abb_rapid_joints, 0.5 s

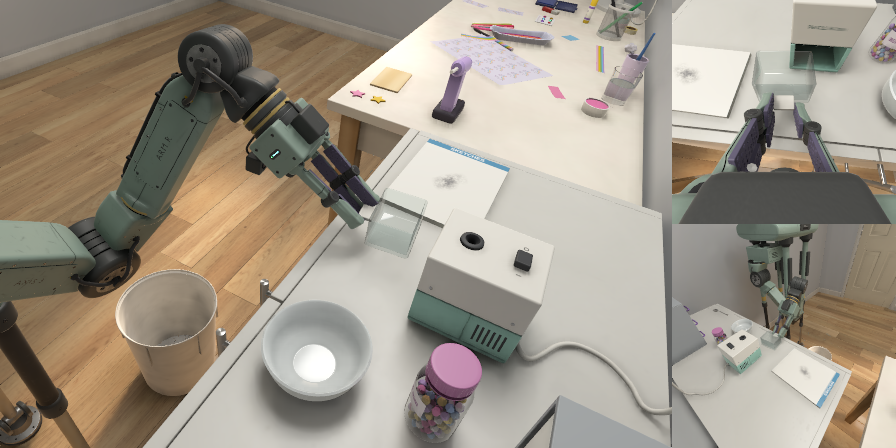R joints -100 42 30 121 -69 -102 14, 533 415 851, 79 8 -61, 10 -99 0, 25. Torso joints 523. Camera 692 -31 1239, -28 69 -67, 88 46 10
MoveAbsJ [-100.2,42.4,30.2,121.2,-68.7,-102.1,13.6], vmax, fine, tool0;
g_MoveTo 24.8;
Set_torso [523.0];

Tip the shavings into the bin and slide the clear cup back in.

MoveAbsJ [-100.1,40.0,34.0,124.7,-70.5,-101.9,13.8], vmax, fine, tool0;
g_MoveTo 0.0;
